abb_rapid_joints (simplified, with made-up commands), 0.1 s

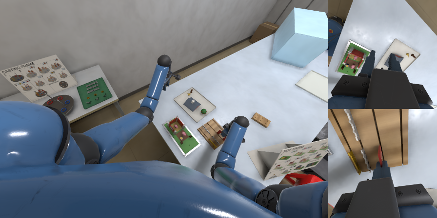R joints 21 9 90 0 -99 -66, 467 -366 82, 1 0 -100, 70 -71 1, 3. L joints -8 39 81 0 -113 79, 653 130 293, 12 -2 -99, 94 -33 12, 36. Torso joints 731. Base. Camera 98 15 893, 51 12 -85, 23 -97 0
T_ROB_R: MoveAbsJ [21.3,9.1,89.9,0.0,-98.6,-65.9], v10, fine, tool0;
T_ROB_R: g_MoveTo 3.0;
T_ROB_L: MoveAbsJ [-8.4,39.4,80.6,0.1,-113.1,79.3], v10, fine, tool0;
T_ROB_L: g_MoveTo 36.4;
Set_torso [731.3];
Set_base [0.0,0.0,0.0];

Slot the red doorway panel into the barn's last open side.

T_ROB_R: MoveAbsJ [17.8,7.9,96.7,-0.1,-104.3,-55.5], v300, fine, tool0;
T_ROB_R: g_MoveTo 0.0;
Set_base [-0.1,-0.1,0.0];
